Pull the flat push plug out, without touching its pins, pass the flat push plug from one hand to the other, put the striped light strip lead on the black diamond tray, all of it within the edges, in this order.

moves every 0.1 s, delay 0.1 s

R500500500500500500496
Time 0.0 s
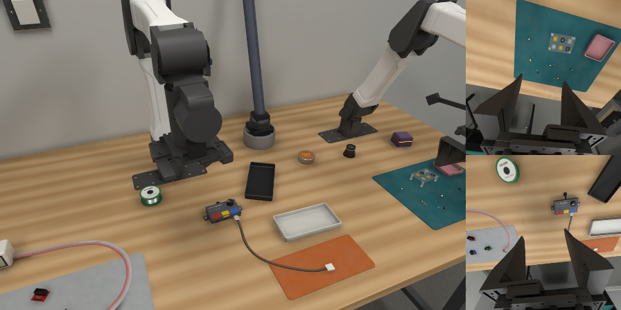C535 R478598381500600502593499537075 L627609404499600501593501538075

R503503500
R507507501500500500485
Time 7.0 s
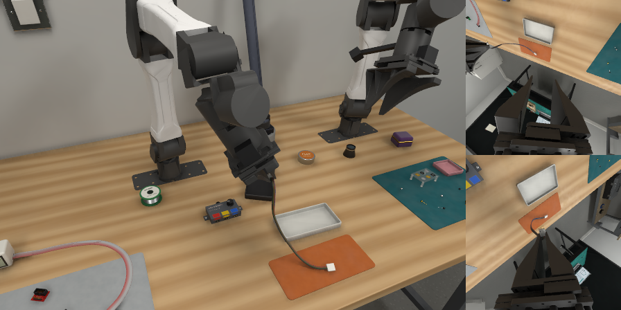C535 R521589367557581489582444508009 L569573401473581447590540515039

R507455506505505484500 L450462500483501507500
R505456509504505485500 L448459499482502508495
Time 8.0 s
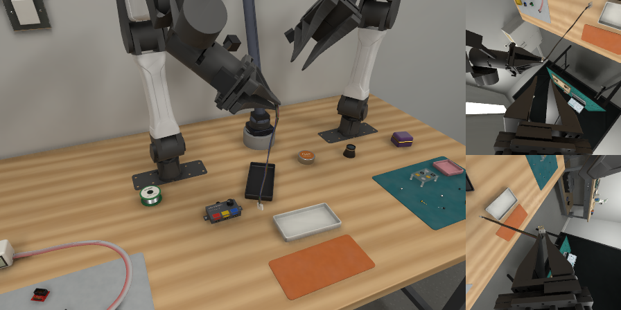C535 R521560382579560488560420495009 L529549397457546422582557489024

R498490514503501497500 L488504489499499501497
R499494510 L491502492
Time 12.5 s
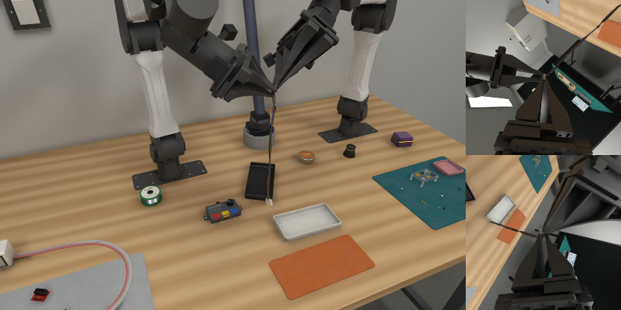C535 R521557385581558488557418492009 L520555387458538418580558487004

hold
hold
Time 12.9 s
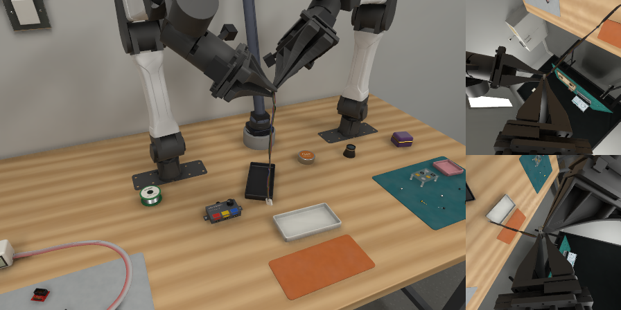C535 R520558384580558487558419492017 L520555387459538417580558487003

R502497505
hold
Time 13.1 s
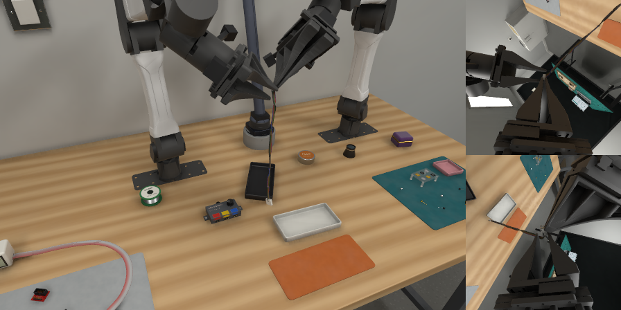C535 R520558384580559487558419492017 L520555387459538417580558487003

R501496505
R499495504
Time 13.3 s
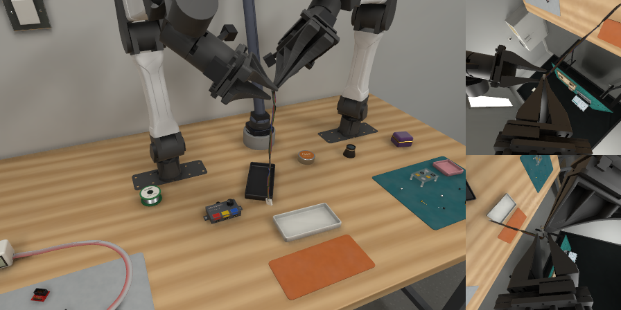C535 R520558384580558487558419492017 L520555387459538417580558487003

R495494504
R490492505502498498500
R485495502505500497500 L499505497
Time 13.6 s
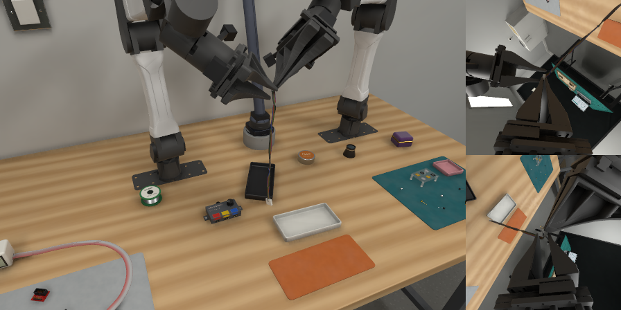C535 R519558385580558488558419492017 L520555387458538418580558487003

R483503498510502497500 L500506497500500498500
R483514494515503497500 L500506497499501497500
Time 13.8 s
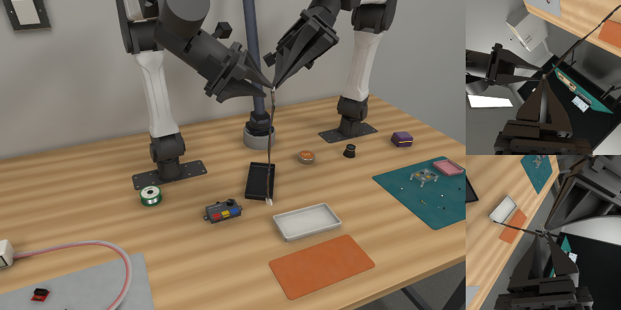C535 R516557384581558489557418489017 L520555387458538418580558486003

R484525493519503497500 L501506499499503496500
R484532492521504497500 L501506501499505494500
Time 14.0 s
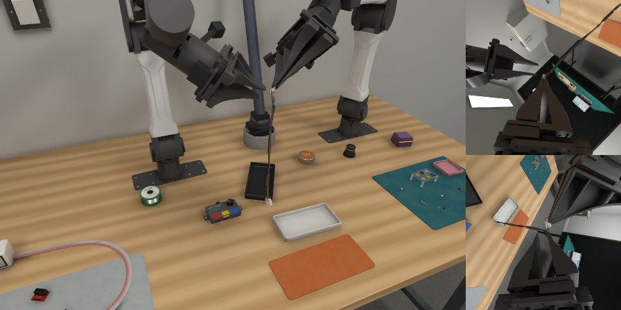C535 R513559383582557492555419480017 L520555387458538418581557485003

R484533492522505497500 L500505504498508493500
R485532493521505496500 L500505507498511491500
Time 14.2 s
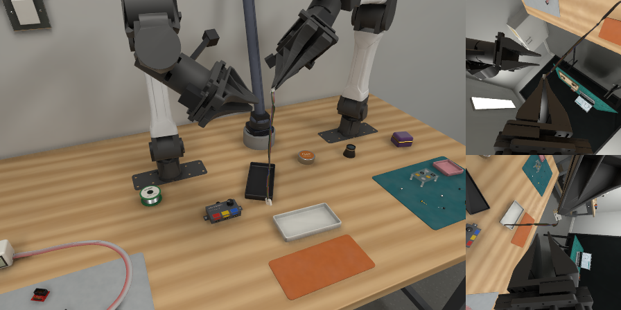C535 R510566381582557497553421468017 L520555387456539419582554482003

R487532493521505496500 L501503510497513490500
R488531494521505496500 L502501513497515489500
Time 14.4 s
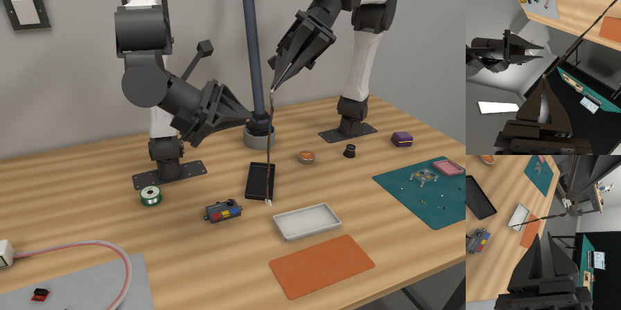C535 R508572380583556501551425457017 L519557389452540422583549475003

R488530494521505496500 L502498515496516488500
R489526496518504496500 L502495516495517489500
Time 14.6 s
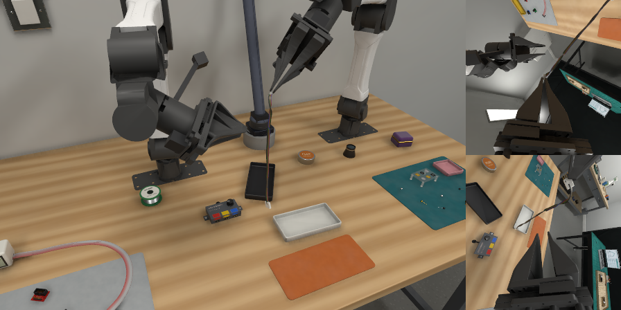C535 R506577378584554505548431446017 L519558391448543426584542466003

R492519497513503497500 L502493515494517489500
R495511498508502497500 L502494516494517489500
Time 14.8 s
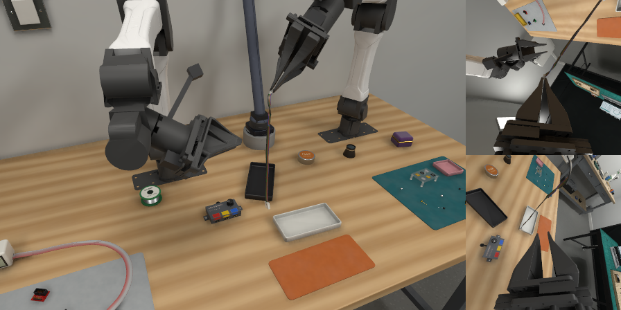C535 R503583377585552509545437437017 L519559394443546432582533454003

L503493516495517489500
L503494515495516489500
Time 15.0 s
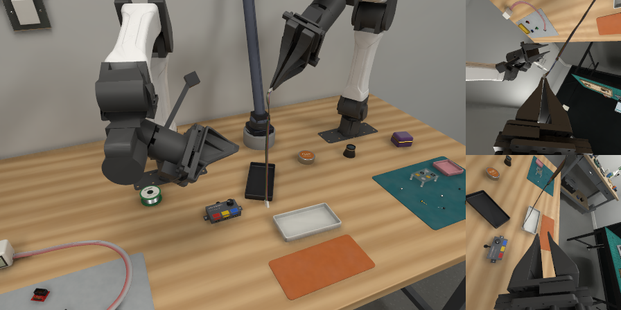C535 R503584377585551510544438436017 L520558397440549437579526445003

L500495516495517489500
L500499514495517488500
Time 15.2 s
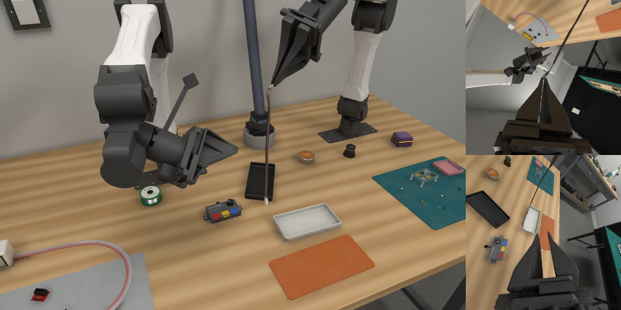C535 R503584377585551510544438436017 L520557399438550440576520438003

L499503515496518487500
L498504515497518487500
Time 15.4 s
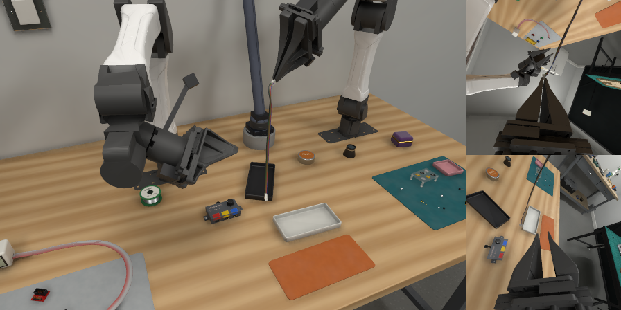C535 R503584377585551510544438436017 L521557402436553445570512430003

L499503516497517488500
L499501516496517488500
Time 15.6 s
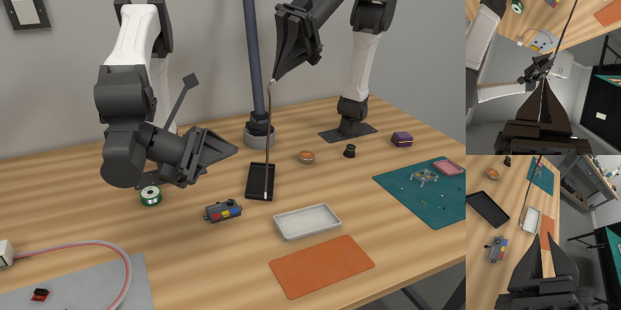C535 R503584377585551510544438436017 L521558404435558451563505423003

L499500516496517488500
L498500513496516489500
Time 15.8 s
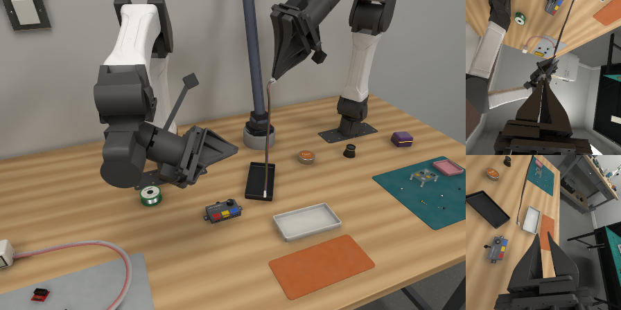C535 R503584377585551510544438436017 L521558407435562456555499417003

L498501512497514491500
L499502510498511492500
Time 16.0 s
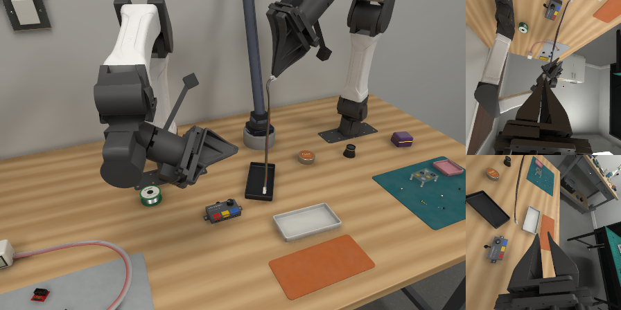C535 R503584377585551510544438436017 L521558409435565460547493412003

L499501508499509494500
L498501506499507496500
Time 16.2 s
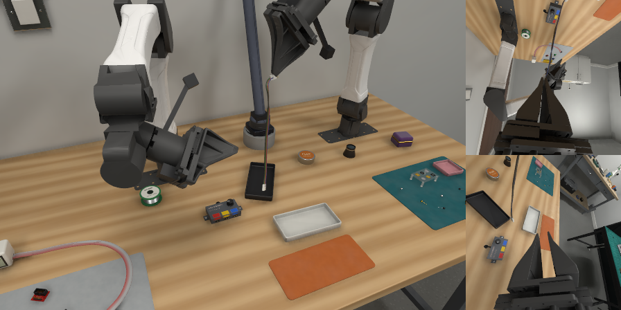C535 R503584377585551510544438436017 L521558411436568464540490409003

L498501504499505498500
hold
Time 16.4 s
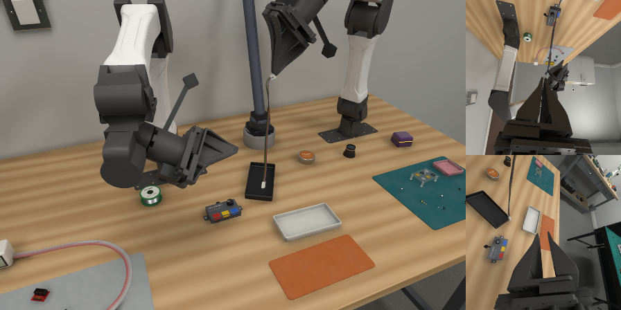C535 R503584377585551510544438436017 L521558412436569465538488408003

hold
L498501502501502499500
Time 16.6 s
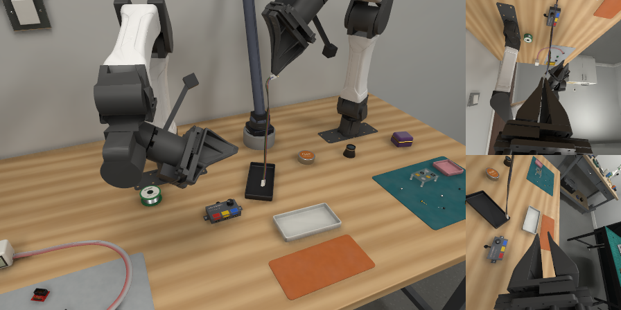C535 R503584377585551510544438436017 L521558412436569465537488408003

hold
hold
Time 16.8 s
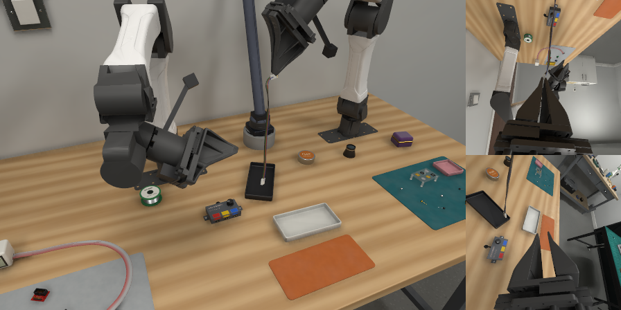C535 R503584377585551510544438436017 L521558412436569466537488408003

hold
hold
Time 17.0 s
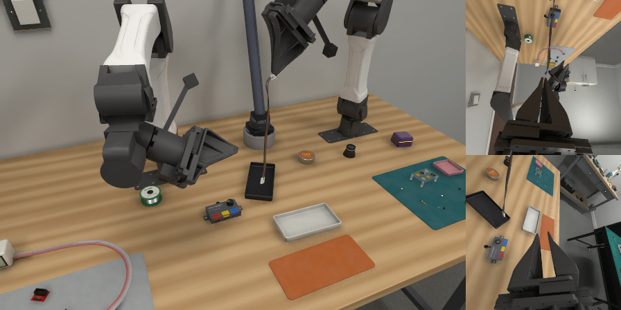C535 R503584377585551510544438436017 L521558412436569466537488408003

hold
hold
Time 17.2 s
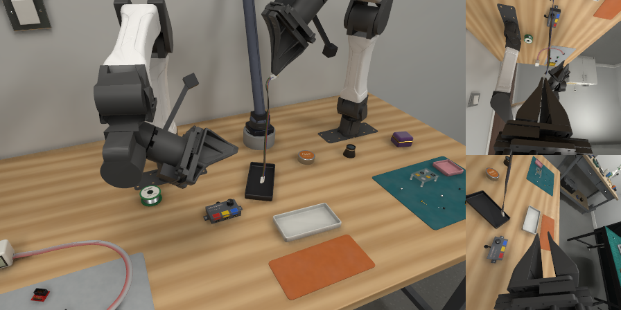C535 R503584377585551510544438436017 L521558412436569466537488408003

hold
hold
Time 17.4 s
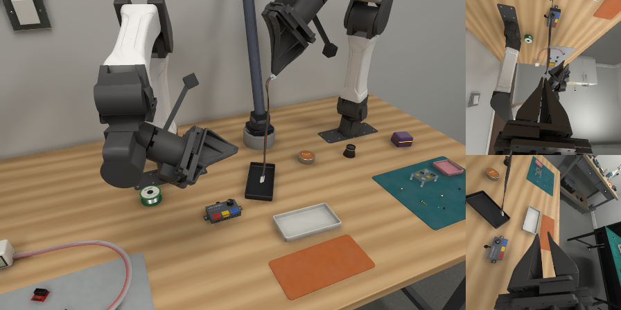C535 R503584377585551510544438436017 L521558412436569466537488408003

hold
hold
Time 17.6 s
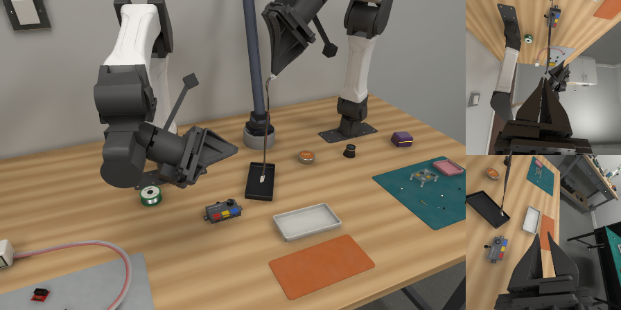C535 R503584377585551510544438436017 L521558412436569466537488408003

hold
hold
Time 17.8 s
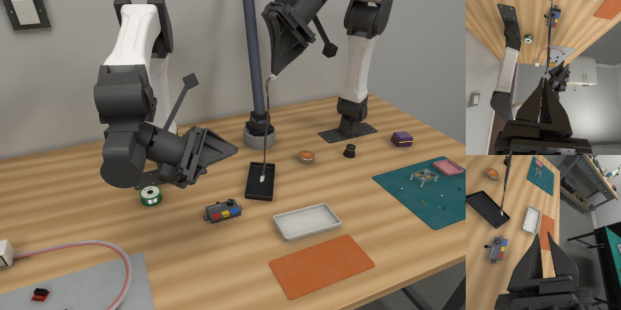C535 R503584377585551510544438436017 L521558412436569466537488408003

hold
hold
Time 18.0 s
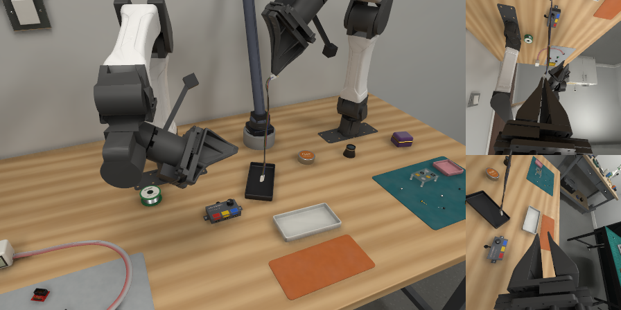C535 R503584377585551510544438436017 L521558412436569466537488408003

L497502501
L496504501
L495508501
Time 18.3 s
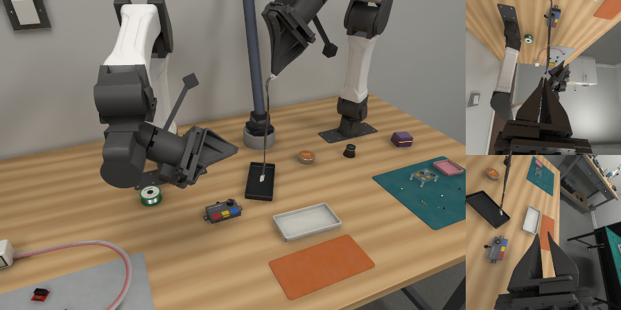C535 R503584377585551510544438436017 L521558412436569466537488408003

L494514500
L494518499
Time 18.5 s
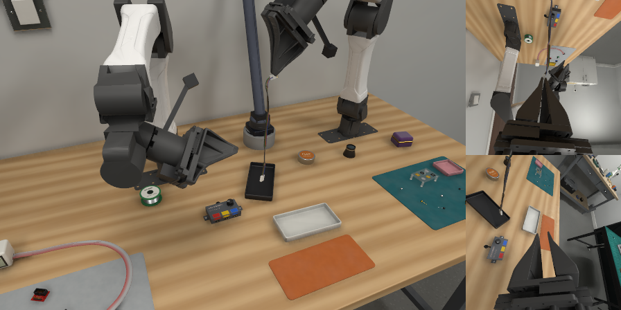C535 R503584377585551510544438436017 L520560411437569466537488408003

L494517499
L494514501498502501500
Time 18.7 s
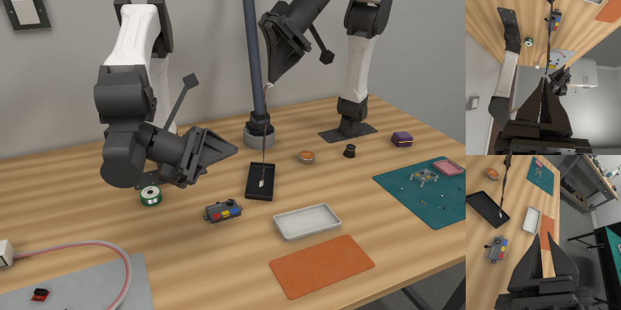C535 R503584377585551510544438436017 L519565411437571467536489407003

L495514504497503501500
L498515509497505500500
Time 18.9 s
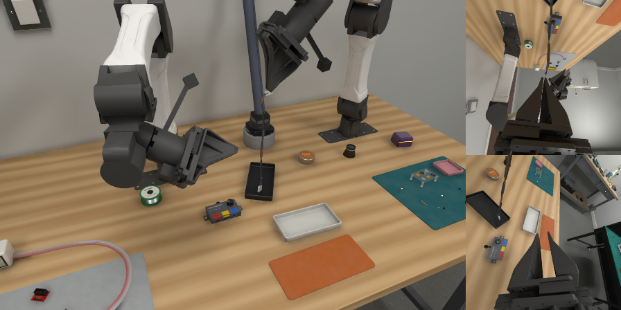C535 R503584377585551510544438436017 L518568411437571467536489407003

L500517512498507499500
L500518514498509498500
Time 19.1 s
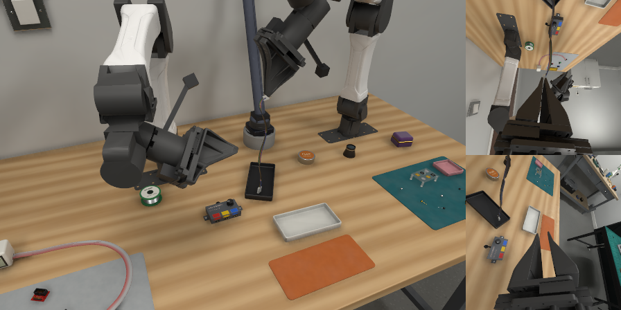C535 R503584377585551510544438436017 L518571412437571468533488406003

L500519516497511498500
L500520518497512498500
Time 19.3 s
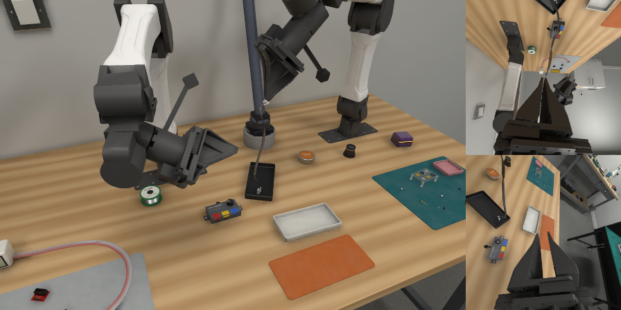C535 R503584377585551510544438436017 L518575414437572471528487405003

L502519518497513497500
L502518518497514497500
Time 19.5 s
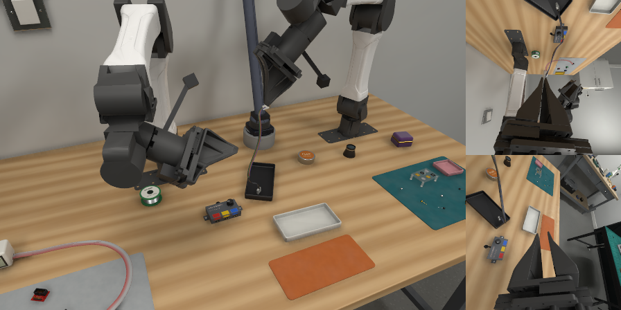C535 R503584377585551510544438436017 L519580418436573475521485403003

L502517517497515497500
R500500500 L502518515497515497500
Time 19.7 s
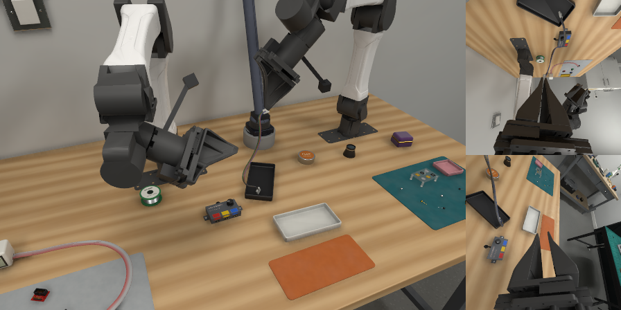C535 R503584377585551510544438436017 L519583420437574479512483402003

L502519512497515497500
L502520510497516497500
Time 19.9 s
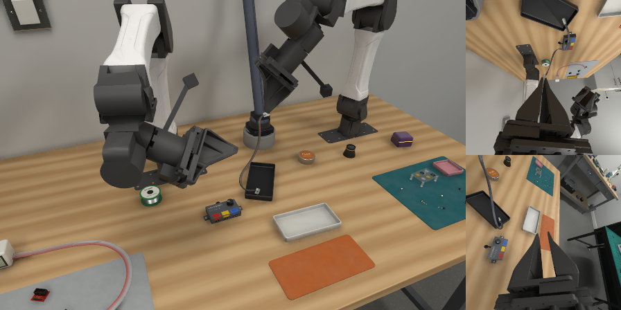C535 R503584377585551510544438435017 L520587423437576484503482402003

L501519508497516497500
L500518505497516498500
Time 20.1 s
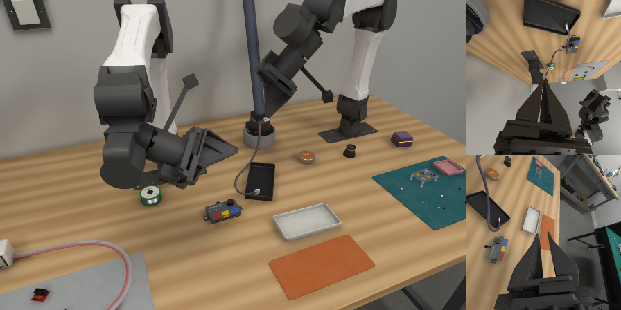C535 R503584377585551510544438435017 L520591424438578489493481402003

L499519502498516498500
L499522500498517497500
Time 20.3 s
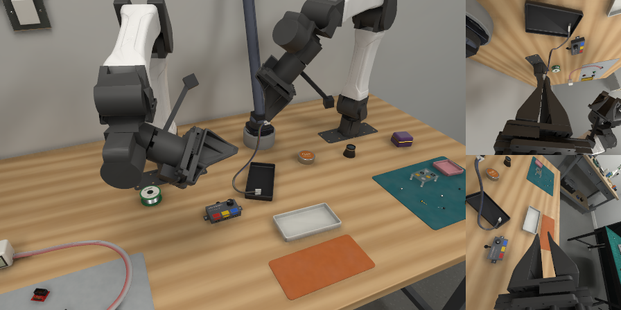C535 R503584377585551510544438435017 L521594425438578493483479404003

L500525495499516496500
L501528492500515495500
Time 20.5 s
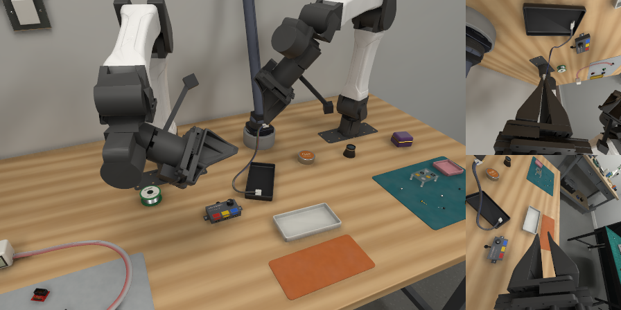C535 R503584377585551510544438435017 L520598424439579499470476408003

L501528491500514494500
L499526490500515495500
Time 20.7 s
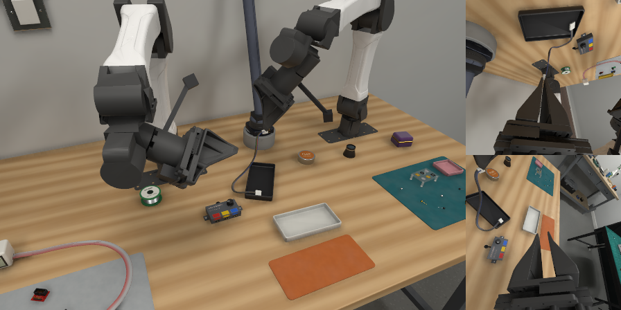C535 R503584377585551510544438435017 L520602423441581503463477410003

L497521488499515496500
L497519484499515497500
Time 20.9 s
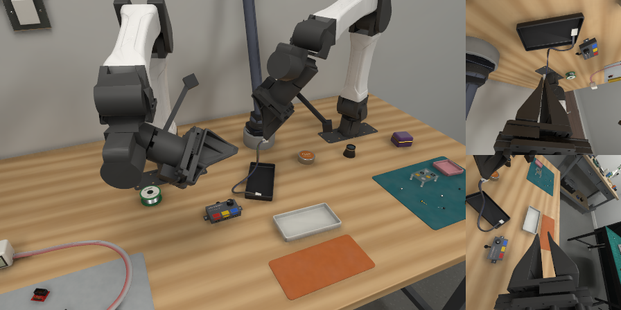C535 R503584377585551510544438435017 L520607422445583509454479414003

L498520483499515497500
L499522482499515497500
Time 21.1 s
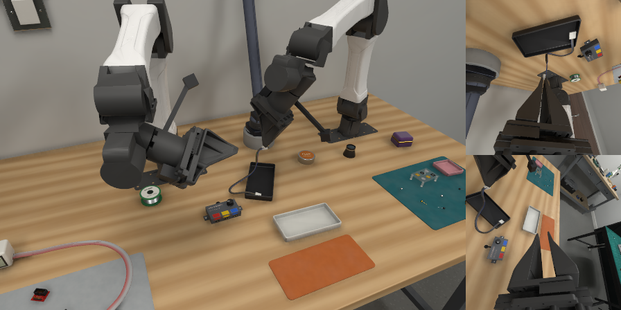C535 R503584377585551510544438435017 L520611418449585513444479420003

L499523482499515497500
L499523482500515497500
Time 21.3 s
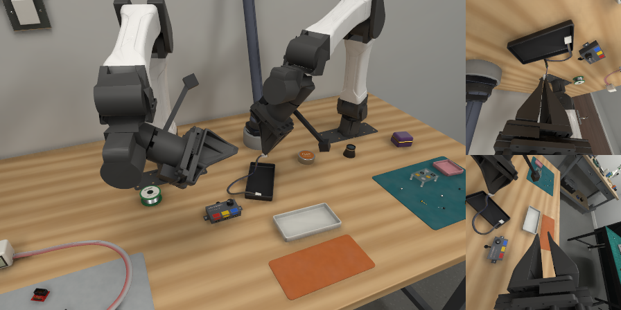C535 R503584377585551510544438435017 L520614415451586516438479425003

L498522483500514497500
L497521486500513497500
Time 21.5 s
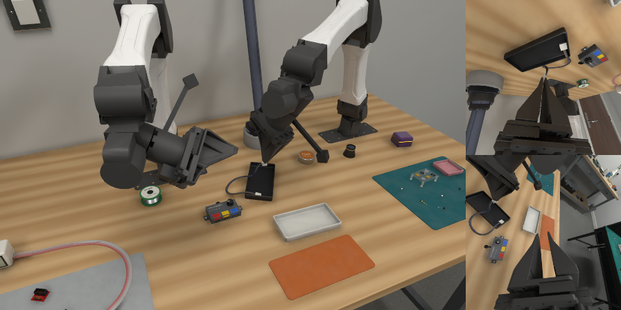C535 R503584377585551510544438435017 L520619412455587520430480431003

L497520490500512497500
L498518492500510498500
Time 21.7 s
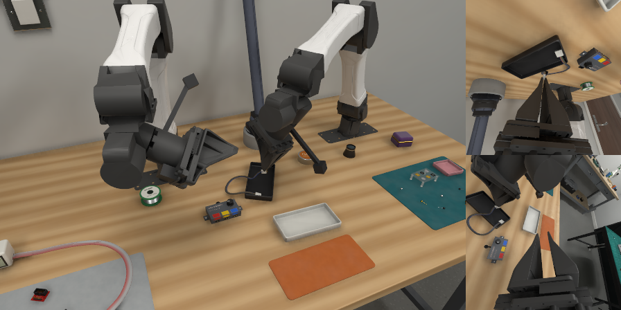C535 R503584377585551510544438435017 L519622410458588524425481437003

L500515493500508498500
L501511494500505498500
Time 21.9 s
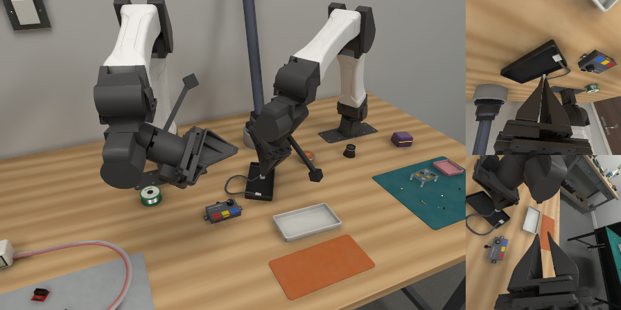C535 R503584377585551510544438435017 L518625409460588526421482442003

L500508494
hold
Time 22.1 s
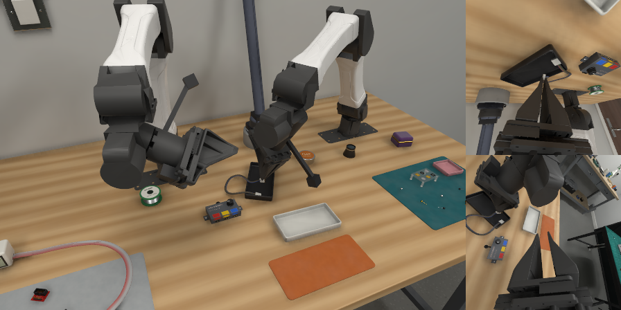C535 R503584377585551510544438435017 L518626409462588527419482444003

L501503497500501499500
hold
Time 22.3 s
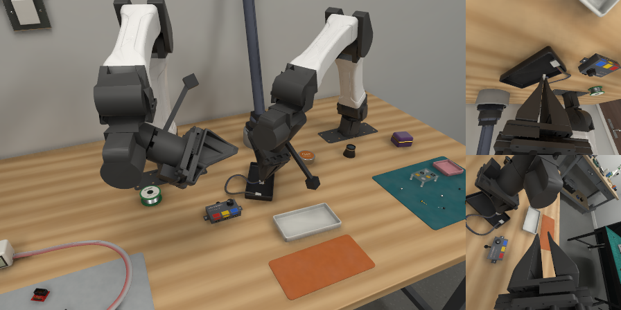C535 R503584377585551510544438435017 L518627408462588528419482444003

hold
L502500498500499499500
L503497501
L504489507500496500500
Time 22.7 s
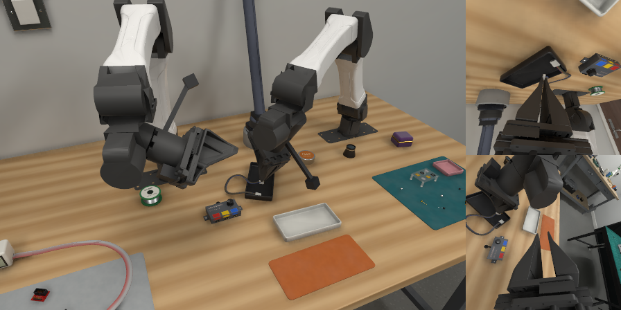C535 R503584377585551510544438435017 L518627409462588528419483445003

L506480513500493501500
L508470520499491502500
